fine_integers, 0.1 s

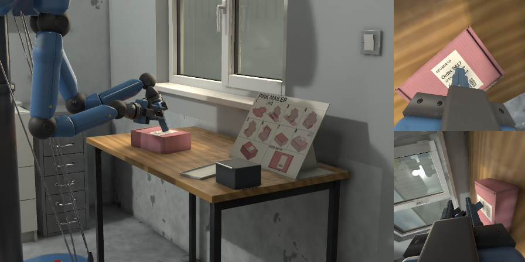R 512 -25 941, 90 40 -17, -16 -7 -99, 30. L 569 103 850, 31 -15 -94, -43 -90 0, 0. Base. Camera -134 -2336 1312, 32 93 -18, 94 -33 0
51247,-2520,94056,-15242,9879,-8293,3028,56884,10340,85010,29453,-6658,5260,0,0,0,0

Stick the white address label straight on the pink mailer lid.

51370,-2501,94008,-15255,9906,-8272,3027,56651,10217,85183,29451,-6658,5147,0,-2,-4,-2
